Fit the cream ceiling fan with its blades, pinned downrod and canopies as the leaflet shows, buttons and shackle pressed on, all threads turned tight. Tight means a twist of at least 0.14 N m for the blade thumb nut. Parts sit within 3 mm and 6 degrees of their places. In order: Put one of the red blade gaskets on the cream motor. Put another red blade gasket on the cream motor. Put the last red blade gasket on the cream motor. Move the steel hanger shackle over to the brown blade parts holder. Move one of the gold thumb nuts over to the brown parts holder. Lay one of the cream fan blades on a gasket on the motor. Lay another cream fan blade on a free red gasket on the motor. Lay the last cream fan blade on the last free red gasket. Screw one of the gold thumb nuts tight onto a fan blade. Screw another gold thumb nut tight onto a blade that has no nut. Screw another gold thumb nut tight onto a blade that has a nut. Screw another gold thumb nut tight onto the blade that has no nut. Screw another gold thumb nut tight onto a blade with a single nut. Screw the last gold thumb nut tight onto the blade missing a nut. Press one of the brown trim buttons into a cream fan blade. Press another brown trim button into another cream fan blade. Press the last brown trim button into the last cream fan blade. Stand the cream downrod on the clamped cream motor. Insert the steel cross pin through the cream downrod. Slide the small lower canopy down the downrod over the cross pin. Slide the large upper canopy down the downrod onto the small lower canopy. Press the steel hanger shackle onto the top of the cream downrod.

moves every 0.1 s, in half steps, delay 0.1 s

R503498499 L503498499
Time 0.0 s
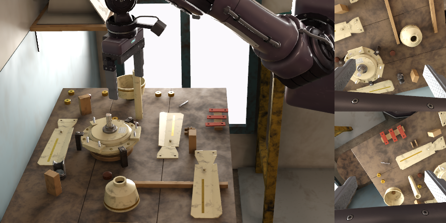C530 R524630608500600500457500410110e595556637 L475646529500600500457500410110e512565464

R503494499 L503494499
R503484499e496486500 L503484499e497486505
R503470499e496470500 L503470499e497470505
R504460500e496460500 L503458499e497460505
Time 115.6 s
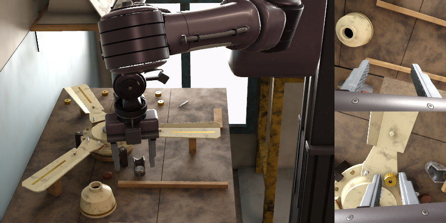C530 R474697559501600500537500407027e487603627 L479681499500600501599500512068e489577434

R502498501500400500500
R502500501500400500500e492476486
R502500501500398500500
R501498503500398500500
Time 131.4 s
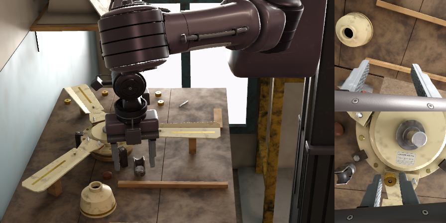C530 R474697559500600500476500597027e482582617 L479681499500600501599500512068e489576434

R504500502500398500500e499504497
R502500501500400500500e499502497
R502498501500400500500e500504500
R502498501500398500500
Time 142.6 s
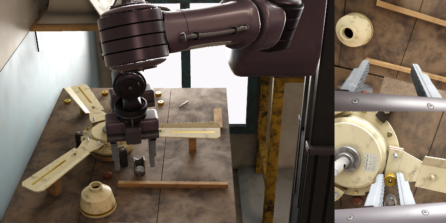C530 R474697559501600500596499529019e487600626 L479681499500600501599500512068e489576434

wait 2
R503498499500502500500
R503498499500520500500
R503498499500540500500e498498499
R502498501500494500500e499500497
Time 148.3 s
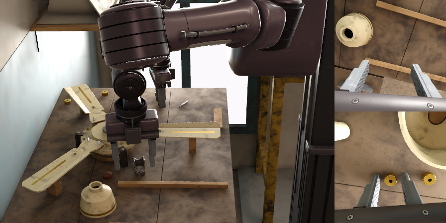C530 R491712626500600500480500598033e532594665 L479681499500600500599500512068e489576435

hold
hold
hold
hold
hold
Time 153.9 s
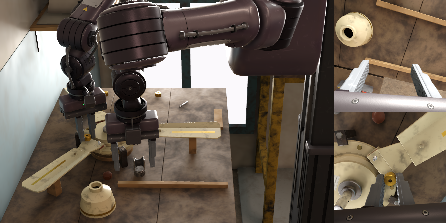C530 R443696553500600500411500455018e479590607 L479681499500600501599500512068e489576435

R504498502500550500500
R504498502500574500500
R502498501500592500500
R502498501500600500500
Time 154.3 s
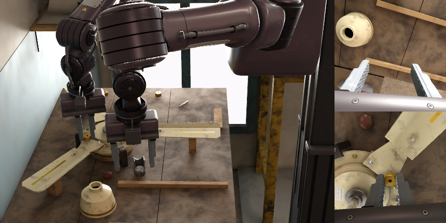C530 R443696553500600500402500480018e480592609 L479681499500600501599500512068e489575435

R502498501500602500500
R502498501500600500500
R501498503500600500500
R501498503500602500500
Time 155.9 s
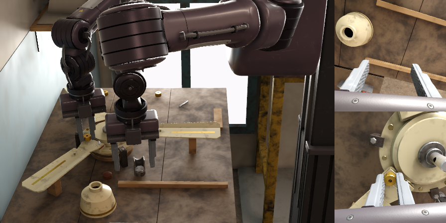C530 R443696553500600499599500515018e482603611 L479681498500600501599500512068e489575435

R502498505501602498500e500504496
R502498505500600500500e497498494
R502498505502600501500
R503498506500600500500e497496496
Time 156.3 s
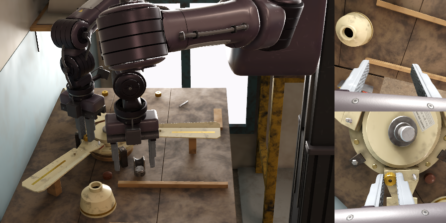C530 R443696553500600500581500441018e482603611 L479681498500600501599500512068e489576435

R504498505500600500500
R504498505501602498500
R504498505500598500510
R504498505500580500500
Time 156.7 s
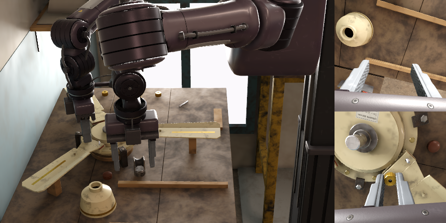C530 R443696553500600500516500401018e482605612 L478681498500600501599500512068e489575435

R503498504500560500500
R503498504500534500500
R504498500
hold
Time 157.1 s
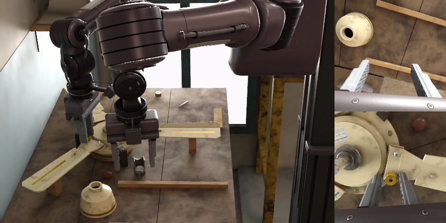C530 R443696554500600500469500405028e483608612 L479681499500600501599500512068e489575435

hold
hold
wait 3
R504500502
R504502502500496500500
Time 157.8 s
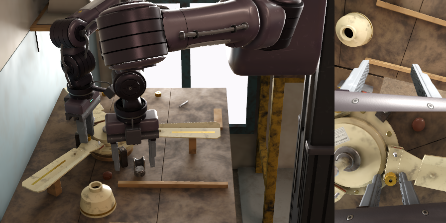C530 R443696553500600500469500405028e483608612 L479681499500600501599500512068e489576435

R502502501501476498500e496490491
R502500501500452500500
R502498501500428500500
R502498501500408500500
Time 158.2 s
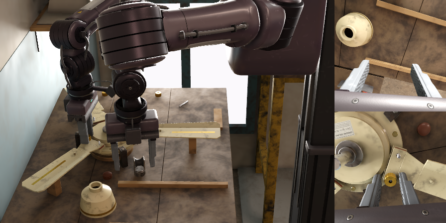C530 R443697553500600500482500402028e483607612 L479681499500600501599500512068e489575435

R502498501500400500500e491472491
R504498502500400500500
R504498502499398502500
R502498501499398502500
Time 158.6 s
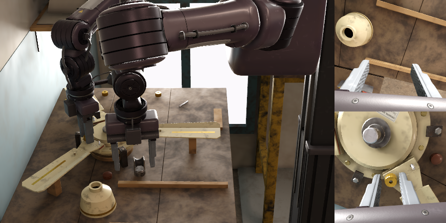C530 R443697553500600500558500418028e481601611 L479681499500600501599500512068e489576435

R502498501500400500500
R504498500500400500500e493472487
R502498501500400500500
R502498501500400500500
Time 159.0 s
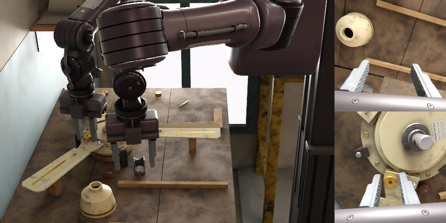C530 R443697553500600500598500483028e480596610 L479681499500600501599500512068e489575435

R502498501500398500500
R503498504500398500500e495472484
R502498501500400500500
R502498501500400500500
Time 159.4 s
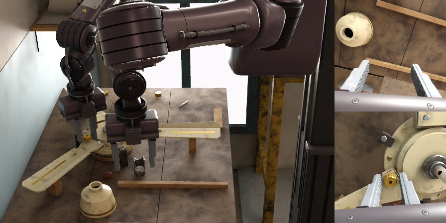C530 R443697553500600500582500557028e479590607 L479681499500600501599500512068e489575435

R502498501499398502500e497468480
R502498501497400501500
R504498502498400499500e499490488
R504498502500398500500e500508496
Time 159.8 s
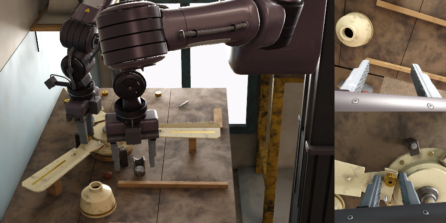C530 R443697553500600500518500598028e479583603 L479681499500600501599500512068e489575435

R504498502500398500500e499508502
R502500501500400500500e498506499
R501500503500400500500e498500495
R504498502500400500500e499502497
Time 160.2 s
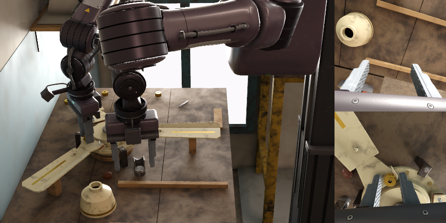C530 R443697553500600500444500583028e479584603 L479681499500600501599500512068e489575435

R502498501500398500500e498498499
R504500502500398500500e499500493
R502498501500398500500e499506497
R502498501498402499481e499504502
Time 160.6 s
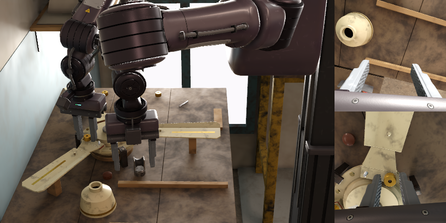C530 R443697553500600500402500519028e479583603 L479681499500600501599500512068e489576435

R501498503498420499500
R504498502500440500500e499504497
R504498502500466500500
hold
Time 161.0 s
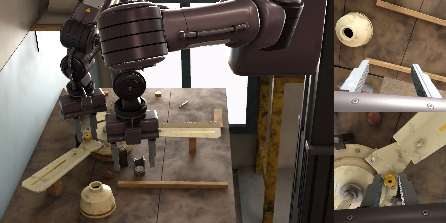C530 R443697553500600500407500463027e479583603 L479681499500600501599500512068e489575435

hold
hold
hold
R503500504500526500500
R503500504500554500500
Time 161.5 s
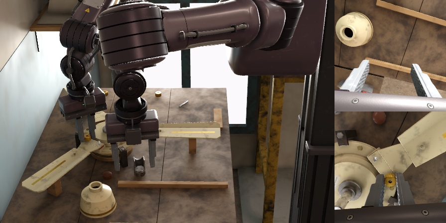C530 R443696553501600500411500454018e479583603 L479681498500600501599500512068e489575435

R504500502500580500500
R504500502502598501500
R504500502500606500500
R503500504500606500500
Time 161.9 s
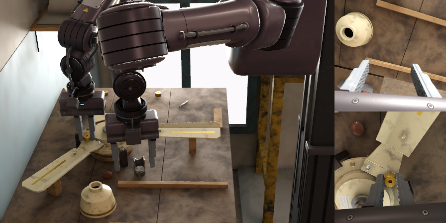C530 R443696553500600500401500510018e479588606 L479681499500600501599500512068e489575435

R503500504500606500500
R503500504500608500500
R501500503500608500500
R501500503500606500500
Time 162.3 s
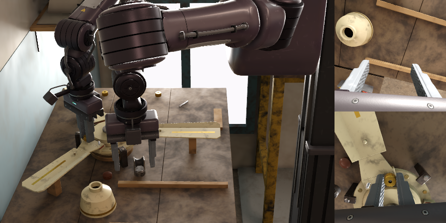C530 R443696553500600500440500580018e480595609 L479681498500600501599500512068e489575435

R501500503500606500500
R501500503500608500500
R503500504500608500500
R503500504501608498500e499506493
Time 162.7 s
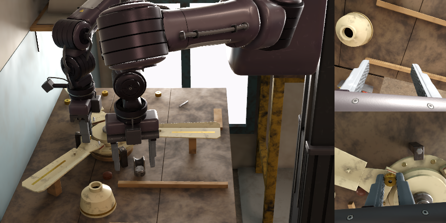C530 R443697553500600500518500598018e482602611 L479681498500600501599500512068e489575435

R503500504501606498500
R503500504502606501500e498500495
R503498504502608501500e497496494
R503498504501608498500e496496491
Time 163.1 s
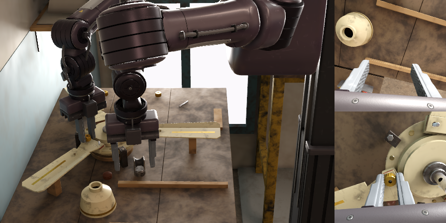C530 R443697553500600499584500554018e482603612 L479681498500600501599500512068e489575435

R503498504501606498500
R503498504500606500500e498502495
R503498504500608500500e496498491
R503498504500606500500e496498491
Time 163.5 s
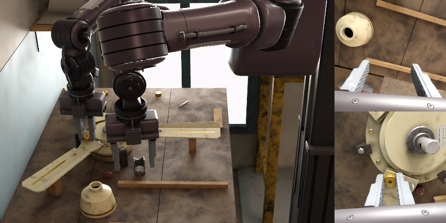C530 R443697553500600500597500474018e482604612 L479681498500600501599500512068e489576435

R503498504500606500500e497494494
R503498504501608498500
R503498504501608498500e500502496
R503498504500604500510e497498494
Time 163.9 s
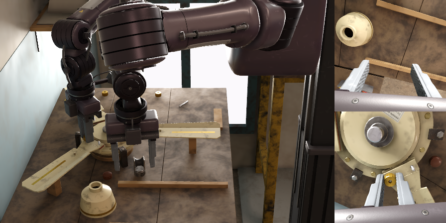C530 R443697553500600500547500412018e482604612 L479681498500600501599500512068e489575435

R503498504500586500500
R503498504500564500500
R503498504500534500500
R503498504500510500500
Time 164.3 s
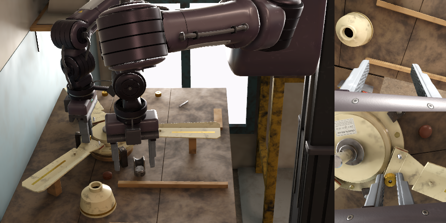C530 R443697553500600500488500401018e482605612 L479681498500600501599500512068e489576435

hold
hold
hold
hold
hold
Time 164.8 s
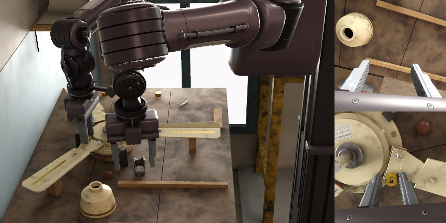C530 R443697554500600500478500402028e482606612 L479681499500600501599500512068e489576435

hold
R502498501500476500500
R503498499500450500500
R503498499500426500500e495480493
R502500501500408500500
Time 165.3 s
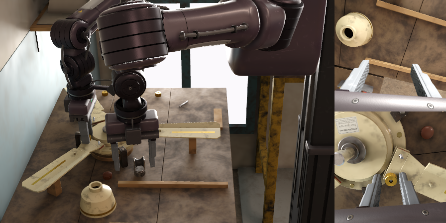C530 R443697554500600500491500400028e482605611 L479681499500600501599500512068e489576435

R502500501500400500500
R502498501499400502500e493472492
R504498502499400502500
R504498502500398500500
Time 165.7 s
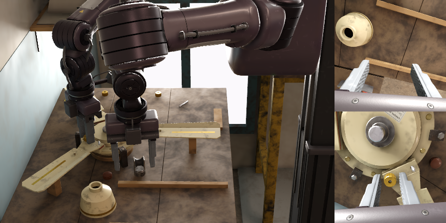C530 R443697553500600500565500424028e481599610 L479681499500600501599500512068e489575435

R504498502500398500500
R502498501500400500500e496470486
R502498501500400500500
R502498501500398500500
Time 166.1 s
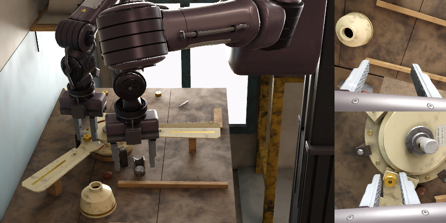C530 R443697553500600500600500492028e480593608 L479681499500600501599500512068e489575435

R504498502500398500500
R504498502500400500500e498472478
R502498501498400499500
R502498501498400499500
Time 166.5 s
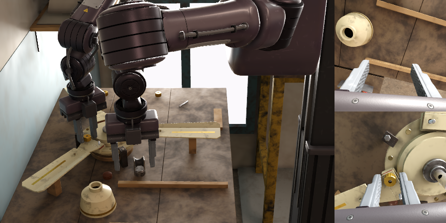C530 R443697553500600500576500564028e479586605 L479681499500600501599500512068e489575435

R503500504499400502500e499492493
R503498504499398502500e500502496
R504498502500398500500e499506497
R502498501500400500500e499506493
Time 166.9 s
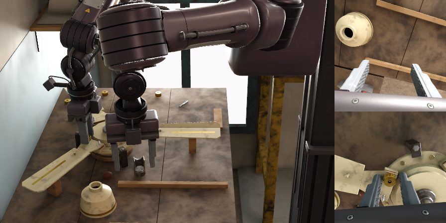C530 R443697553500600500509500600028e479583603 L479681498500600501599500512068e489575435

R502500501500400500500e498500495
R502498501498400499500e499504497
R504498502498398499500e500508500
R503500504499398502500e500502496
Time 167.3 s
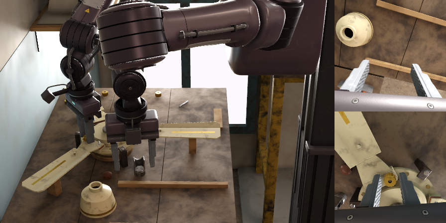C530 R443696553501600500437500577028e479583603 L479681498500600501599500512068e489575435

R502500501499398502500e499502497
R502498501500400500500e498500499
R502498501500400500500e498498495
R502498501500402500481e499502493
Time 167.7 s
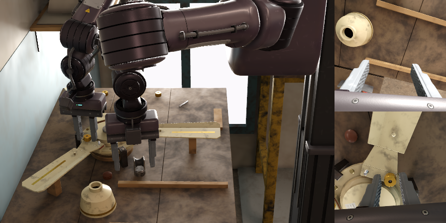C530 R443697553500600500401500511028e479583603 L479681499500600501599500512068e489575435

R504498502500418500500
R504498502500438500500
R502498501500468500500
R504500502498490499500
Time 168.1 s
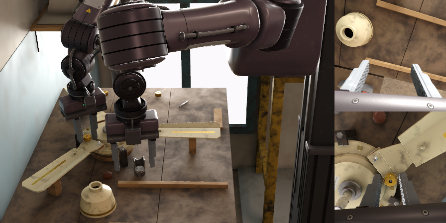C530 R443696553500600500413500450024e479581602 L479681499500600501599500512068e489576435

hold
hold
hold
hold
R504500502500526500500
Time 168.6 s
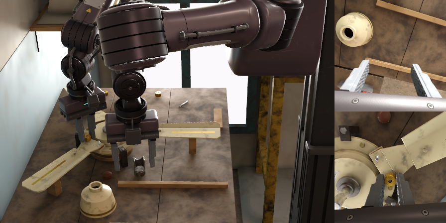C530 R443696553500600500416500446018e479581602 L479681499500600501599500512068e489576435

R504500502500556500500
R504500502500580500500
R504500502500598500500
R502500501500608500500
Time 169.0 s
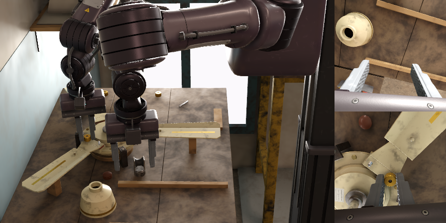C530 R443696553500600500400500491018e479584604 L479681499500600501599500512068e489576435

R502500501500608500500
R502500501500608500500
R502500501500610500500
R502500501500610500500
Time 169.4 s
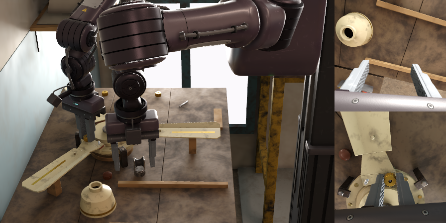C530 R443697553500600500426500567018e479592608 L479681499500600501599500512068e489576435

R502500501500608500500
R501500503500608500500
R501498503500608500500
R501498503500608500500
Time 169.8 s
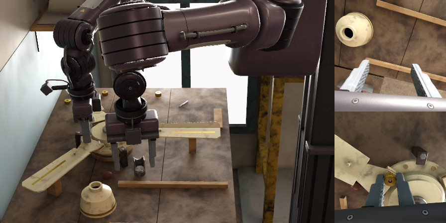C530 R443697553500600500501500600018e481599610 L479681499500600501599500512068e489576435

R501498503500608500500
R501498503500608500500e499510493
R501498503500608500500e498500492
R501498503500610500500e496496491
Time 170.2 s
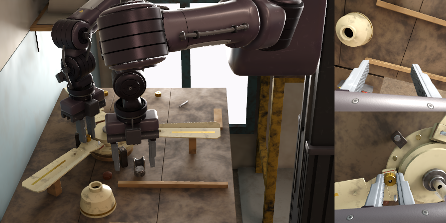C530 R443697553500600500574500567018e482603611 L479681499500600501599500512068e489576434

R501498503500610500500
R503498504501608498500e498498495
R503498504501608498500e498496495
R503498504500608500500e497496494
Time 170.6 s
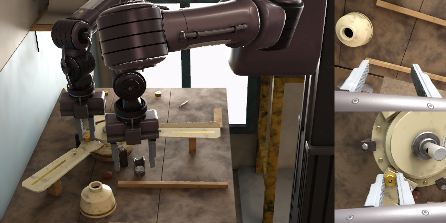C530 R443697553500600500599500490018e482603611 L479681498500600501599500512068e489576435

R503498504500608500500
R503498504500608500500e498502495
R503498504501608498500e496492491
R503498504501608498500e498498492
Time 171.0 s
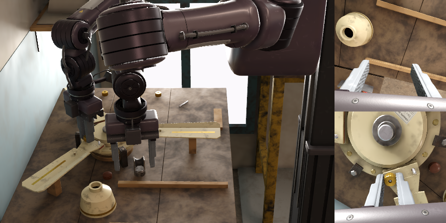C530 R443697553500600500559500419018e482604612 L479681498500600501599500512068e489576435

R503498504500604500510
R503498504500588500500
R503498504500564500500
R504498502500534500500
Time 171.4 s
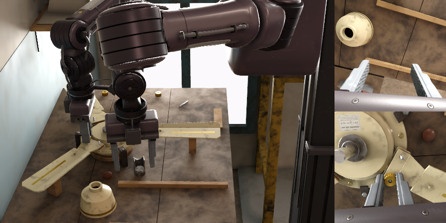C530 R443697553500600500491500400018e483606612 L479681498500600501599500512068e489575435

R504498502500512500500
hold
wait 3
R502498501
R502498501500496500500
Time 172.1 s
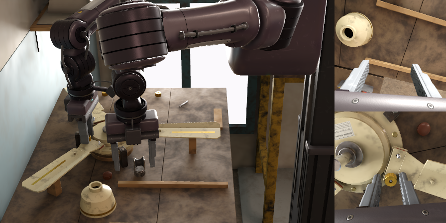C530 R443697553500600500481500402028e483607612 L479681499500600501599500512068e489575435

R502498501500476500500
R502498501500452500500e496486495
R502498501500426500500
R504500502500406500500
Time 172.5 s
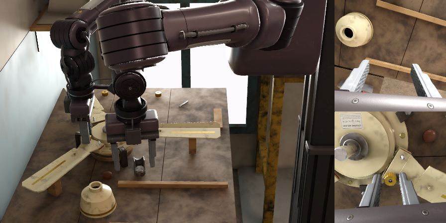C530 R443697553500600500508500400028e482605611 L479681499500600501599500512068e489575435

R504498502500400500500e494474494
R504498502500400500500
R502498501500400500500
R502500501500400500500e496472491
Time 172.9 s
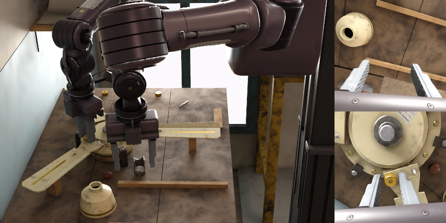C530 R443697553500600500575500433028e481600610 L479681499500600501599500512068e489576435

R504498502498398499500
R502498501498398499500
R502498501499400502500
R502498501499400502500e493468483
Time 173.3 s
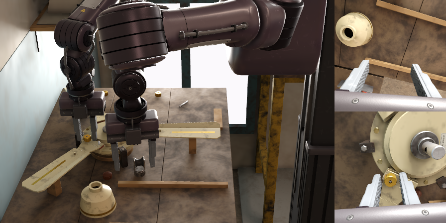C530 R443697553501600500600499496028e480594609 L479681499500600501599500512068e489575435

R504498502500398500500
R504498502500398500500
R502498501500400500500
R501498503500400500500
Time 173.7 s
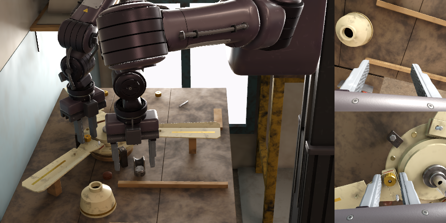C530 R443697553501600500567500574028e479588606 L479681498500600501599500512068e489575435

R504500502500400500500
R504498502497400501500e500494491
R502498501497398501500e500500500
R503500504500398500500e499506497
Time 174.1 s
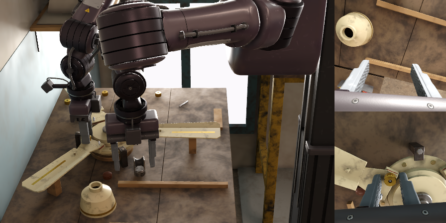C530 R443696553500600500496500600028e479583603 L479681498500600501599500512068e489575435

R502498501500400500500e498500495
R502498501500400500500e498498495
R502498501500398500500e499506497
R504500502500400500500e499508502
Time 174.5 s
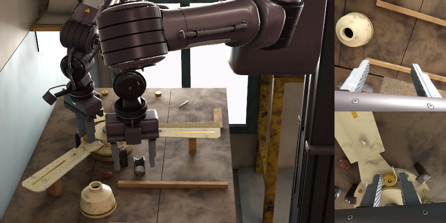C530 R443697553500600500434500575028e479583603 L479681499500600501599500512068e489575435

R504498502498400499500e499502502
R502498501498398499500e499502497
R501498503499398502500e499498497
R502498501499402502481e499494493
